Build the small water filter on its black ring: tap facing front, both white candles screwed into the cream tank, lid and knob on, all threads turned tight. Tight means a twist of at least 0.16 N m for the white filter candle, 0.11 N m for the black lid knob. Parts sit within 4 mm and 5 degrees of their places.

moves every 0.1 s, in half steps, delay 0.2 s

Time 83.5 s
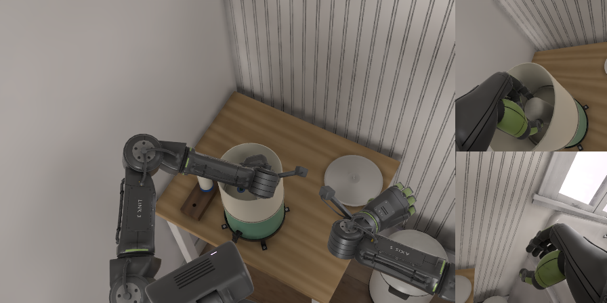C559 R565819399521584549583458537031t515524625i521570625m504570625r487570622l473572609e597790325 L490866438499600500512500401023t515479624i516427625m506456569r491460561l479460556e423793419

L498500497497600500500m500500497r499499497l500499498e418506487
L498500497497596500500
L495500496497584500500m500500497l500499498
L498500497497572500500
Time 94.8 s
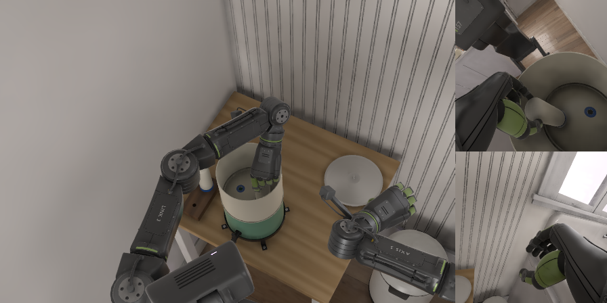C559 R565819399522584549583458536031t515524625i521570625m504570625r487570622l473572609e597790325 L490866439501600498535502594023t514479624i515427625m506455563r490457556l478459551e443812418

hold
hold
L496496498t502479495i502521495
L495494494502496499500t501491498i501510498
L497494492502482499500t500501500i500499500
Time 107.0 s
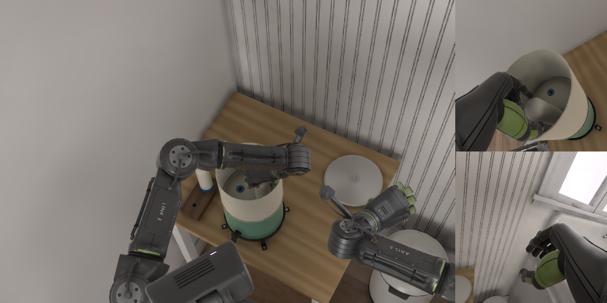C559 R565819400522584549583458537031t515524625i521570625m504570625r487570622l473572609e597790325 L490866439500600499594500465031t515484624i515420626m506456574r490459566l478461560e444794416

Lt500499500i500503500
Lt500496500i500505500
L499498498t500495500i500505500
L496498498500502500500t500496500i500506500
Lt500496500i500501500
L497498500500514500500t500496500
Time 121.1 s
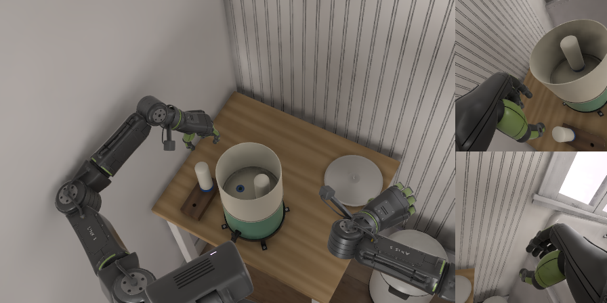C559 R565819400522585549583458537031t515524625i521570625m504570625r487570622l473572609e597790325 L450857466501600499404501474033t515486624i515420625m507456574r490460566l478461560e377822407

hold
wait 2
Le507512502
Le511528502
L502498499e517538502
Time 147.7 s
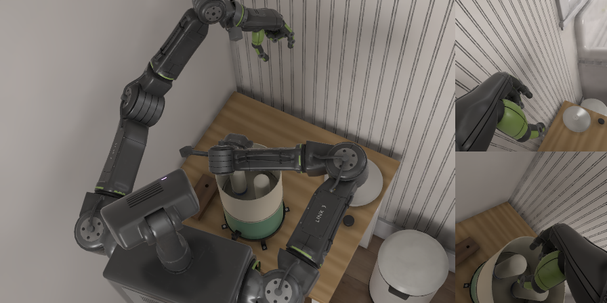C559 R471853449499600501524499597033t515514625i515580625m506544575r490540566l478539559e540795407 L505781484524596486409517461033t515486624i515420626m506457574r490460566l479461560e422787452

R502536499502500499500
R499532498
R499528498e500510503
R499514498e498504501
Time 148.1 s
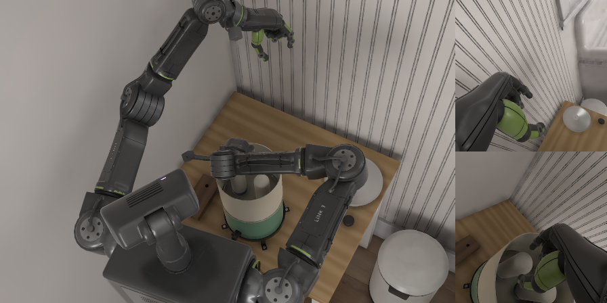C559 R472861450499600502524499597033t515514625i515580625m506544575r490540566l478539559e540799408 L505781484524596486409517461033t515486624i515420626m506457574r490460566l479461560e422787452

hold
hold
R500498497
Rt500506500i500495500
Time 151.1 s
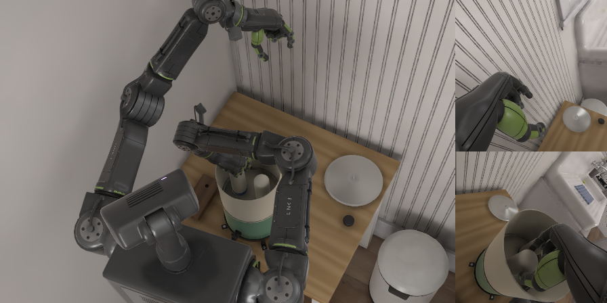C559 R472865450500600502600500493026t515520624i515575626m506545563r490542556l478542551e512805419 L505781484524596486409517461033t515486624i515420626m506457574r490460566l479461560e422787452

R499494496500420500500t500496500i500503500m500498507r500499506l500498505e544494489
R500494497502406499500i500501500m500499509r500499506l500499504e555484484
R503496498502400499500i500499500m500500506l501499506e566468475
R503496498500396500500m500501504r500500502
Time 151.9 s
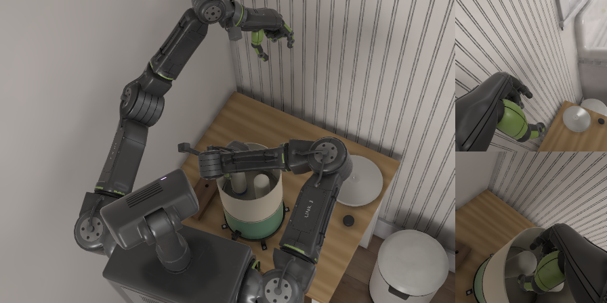C559 R471863450500600501543499590033t514514624i515580626m506544573r490540563l479539558e533797411 L505781484525596486409517461033t515486624i515420626m506457574r490460566l479461560e422787452

R500498497500398500500e569502448
R500500497501412502500
R500500500501426502500
R500500500500432500500
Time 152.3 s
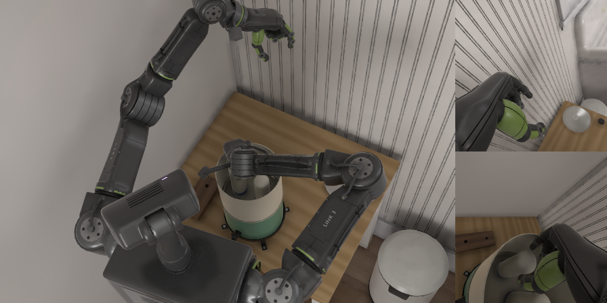C559 R472863449501600501466499594033t514514624i515580626m506544574r490540566l479539560e550797400 L505781484524596486409517461033t515486624i515420626m506457574r490460566l479461560e422787452

R498498501500434500500
R498498501501436502500
R497500500501436502500e503568508
R498502497502428499500e498600514
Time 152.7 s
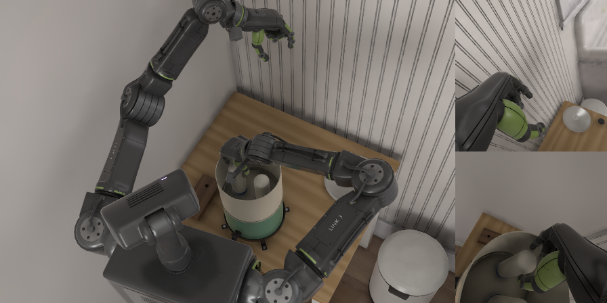C559 R472864449500600501423500564033t514514624i515580626m506544574r490540566l479539560e554797397 L505781484524596486409517461033t515486624i515420626m506457574r490460566l479461560e422787452

R500504497502416499500e476598525
R500502497500410500500
R498500497500410500500
R496500498502420499500
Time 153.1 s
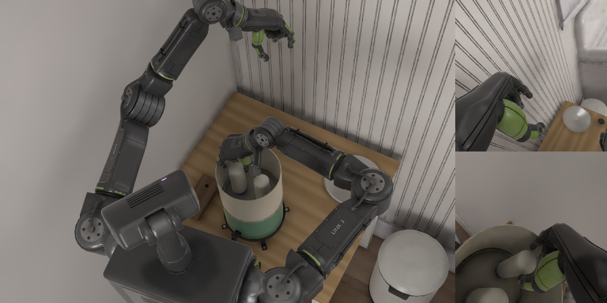C559 R472864450500600501401500516033t514514624i515580626m506544574r490540566l479539560e553814399 L505781484524596486409517461033t515486624i515420626m506457574r490460566l479461560e422787452

R496502498502440499500
R498502497502462499500
hold
R502498496500496500500
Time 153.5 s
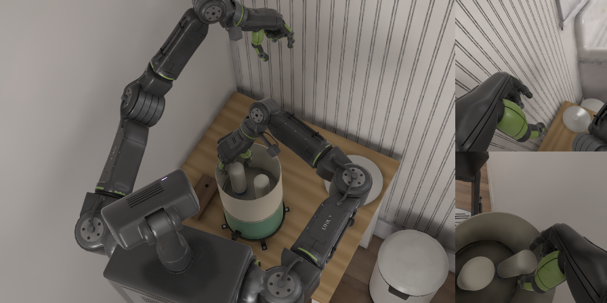C559 R471865450499600501408500460033t514514624i515580626m506544574r490540566l479539560e542819407 L505781484524596486409517461033t515486624i515420626m506457574r490460566l479461560e422787452

hold
hold
Rt500505500i500495500
R502500499
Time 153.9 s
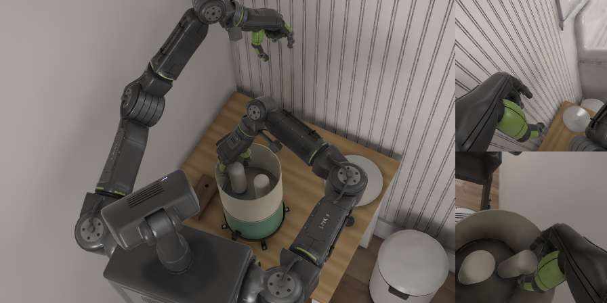C559 R472865450499600501412500453033t514514624i515580626m506544574r490540566l479539560e541820408 L505781484524596486409517461033t515486624i515420626m506457574r490460566l479461560e422787452

R502500496500502497500i500495500
R502498496499506498500t500504500i500494500
R500496497500518500500t500504500i500494500
R499498498500536500500i500499500e525492484
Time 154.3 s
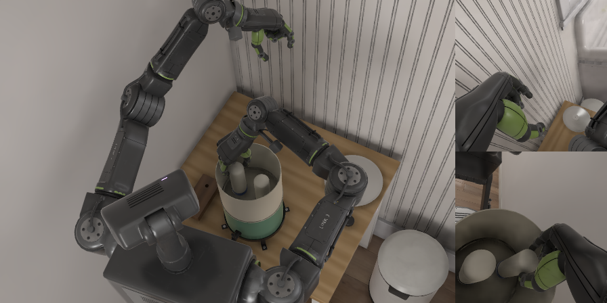C559 R472865449500600501411501454027t515518624i515575626m506544574r490540566l479539560e541820408 L505781484524596486409517461033t515486624i515420626m506457574r490460566l479461560e422787452

R502498499500560500500t501504500i501494499
R502498499500578500500t502513498i502486497m500500498r500500498l500500498
R500500497501586502500t503520495i503476494m500500497r500500497l501500497
R500498497501584502500t503522494i503475493m500500497e539456468
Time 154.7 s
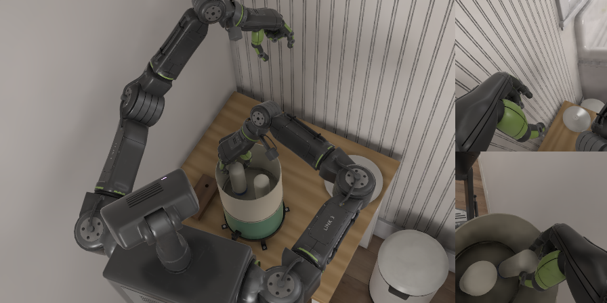C559 R472865450500600501402500479025t514520624i515575626m506544574r490540566l479539560e547818404 L505781484525596486409518462033t515486624i515420626m506457574r490460566l479461560e422787452

R500498497500580500500t503522494i503474492m500500497r500500497l501501497
R499498498500576500500i503474493m500500497r500500497
R499498498500572500500m500500497l500500498e505484494
R500498497500574500500i502475493m500500497r500500497l500500498e498506501
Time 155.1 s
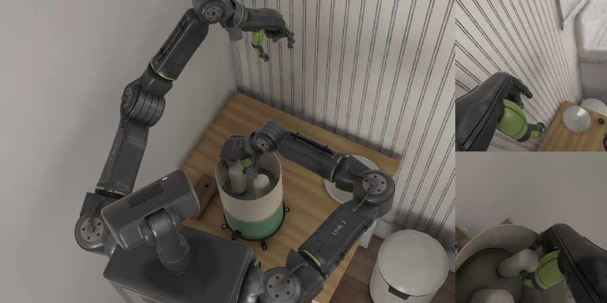C559 R472865450500600501408500539022t515521624i516574626m506544571r490540563l479539557e555810397 L505781484524596486409517461033t515486624i515420626m506457574r490460566l479461560e422787452

R500498497500578500500
R500498500500580500500m500500497r500501497l500501498
R500498500500588500500
R500498500500598500500m500500497r500501498l500501498
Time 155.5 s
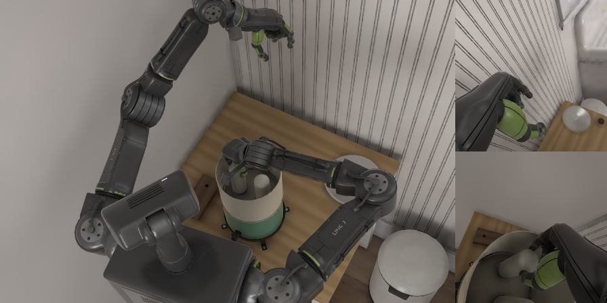C559 R472865449500600501443499582023t515521624i515573626m506544567r490540559l479540554e556809397 L505781484524596486409517462033t515486624i515420626m506457574r490460566l479461560e422787452

R499498498500602500500
R499498498500592500500
R499498498500568500500t501523494m500501499r499501499l500501499e444502535
R500498497499546498500
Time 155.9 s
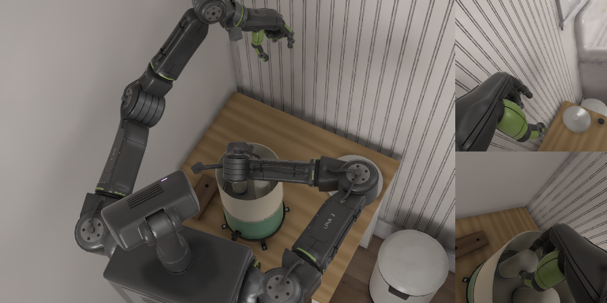C559 R472865450499600501508499600023t516521624i514573625m506544564r490541557l479541552e545811406 L505781484524596486409517461033t515486624i515420626m506457574r490460566l479461560e422787452

R500498497499534498500
R500498497500532500500
R500498497500532500500e474492515
R500498497499542498500e460466517
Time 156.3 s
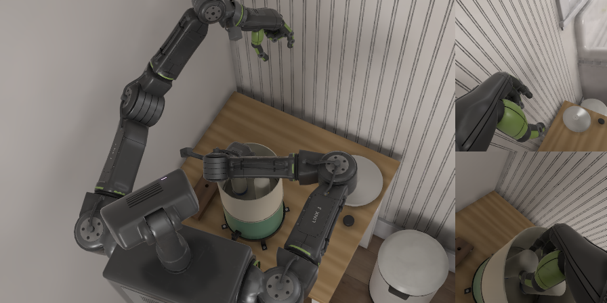C559 R472865450500600501547499588023t515520624i514572625m506545563r490542556l478542551e535812411 L505781484525596486409517461033t515486624i515420626m506457574r490460566l479461560e422787452

R500498497499566498500e441438522
R502498499500586500500e430460523
R500498500500590500500
R500498497500582500500
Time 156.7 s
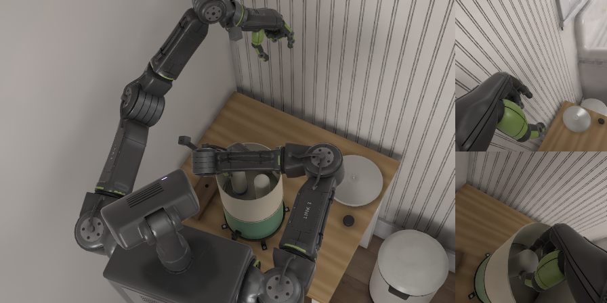C559 R472865450500600501574500567023t515520624i514572625m506545563r490542556l478542551e526805415 L505781484524596486409517461033t515486624i515420626m506457574r490460566l479461560e422787452

R500496497500562500500e464510509
R500496497500540500500e478490504
R500496497500518500500
hold
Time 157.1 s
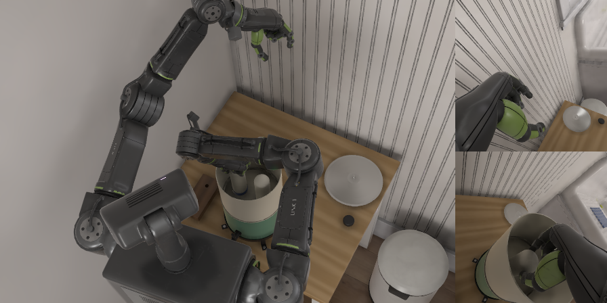C559 R472865450500600501599500511023t514520624i514572625m506545563r490542556l478542551e515806418 L505781484524596486409517461033t515486624i515420626m506457574r490460566l479461560e422787452

hold
hold
Rt501515497i503484497r500501500
R500494497500496500500t500504500i500496500r500501500
R499492496500482500500t500498500i500501500r500499500
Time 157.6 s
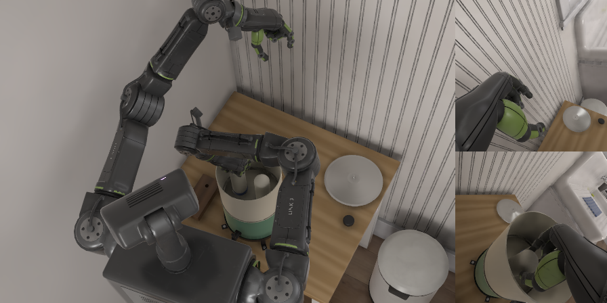C559 R472865450500600501600500506023t514520624i514572625m506545563r490542556l478542551e514806418 L505781484524596486409517461033t515486624i515420626m506457574r490460566l479461560e422787452

R500492497500464500500t500496500i500503500r500499500
R500492497500440500500t499494499i500506499m500500501r500499501l500500501
R502494496500420500500t500493500i501506500m500499505r500499504l500498504e548492487
R502496496500408500500t500497500i500504500m500498507l500499503
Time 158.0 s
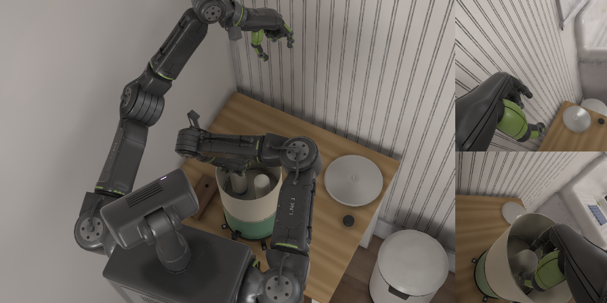C559 R472865450500600500598500520027t515518624i514575626m506545563r490542556l478542551e516804418 L505781484525596486409517461033t515486624i515420626m506457574r490460566l479461560e422787452

R500496497501404502500i501501500m500498508r500499507l501498505
R500496497501402502500m500500506l500500503
R500496497500400500500m500501504r500500504l500500503
R500496497500400500500r500500502l500500502e581490452
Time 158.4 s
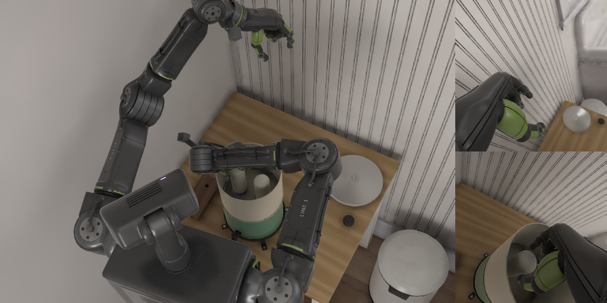C559 R472864450500600501566499575034t514513624i514580626m506543570r490540561l478540555e528801414 L505781484525596486409517461033t515486624i515420626m506457574r490460566l479461560e422787452

R500498497500400500500r500500502
R500498497498400501500m500500501
R500498497498402501500l501500501e555498454
R502500499500414503500
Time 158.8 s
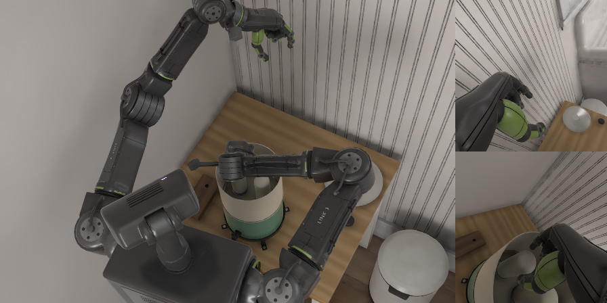C559 R472864450501600501496499600034t515513624i515580625m506544574r490540565l478540558e545799404 L505781484524596486409517461033t515486624i515420626m506457574r490460566l479461560e422787452

R500500500501424502500
R498500501501428502500l500499501
R498498501500432500500
R497500500500434500500e502552506
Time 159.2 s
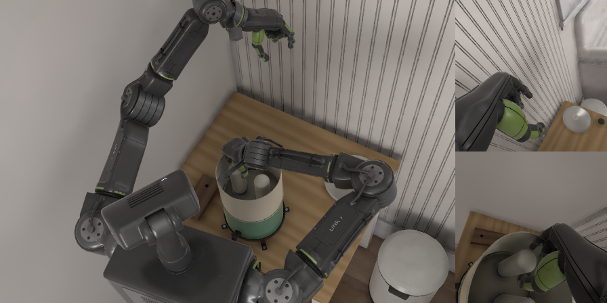C559 R472864449501600501436500577034t515513624i515580625m506544574r490540566l479540559e554799397 L505781484524596486409517461033t515486624i515420626m506457574r490460566l479461560e422787452

R498502497500428500500e497588512
R500502497500418500500e482606519
R500502497500410500500
R499502498500408500500
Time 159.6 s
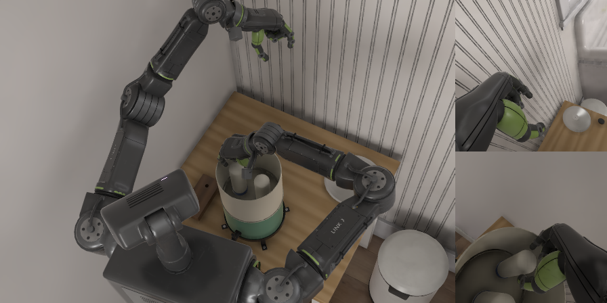C559 R472864450501600501407500535034t515513624i515580625m506544574r490540566l478539560e555809398 L505781484524596486409517461033t515486624i515420626m506457574r490460566l479461560e422787452

R496502498500416500500
R496502498500436500500
R498500497500458500500
R500500497502478499500
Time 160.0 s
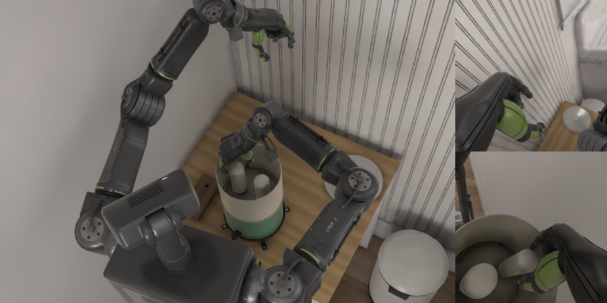C559 R472865450500600500404500472034t515513624i515580625m506544574r490540566l478539560e545820405 L505781484524596486409517461033t515486624i515420626m506457574r490460566l479461560e422787452

hold
hold
hold
R500498497500502500500t501505500i500495500
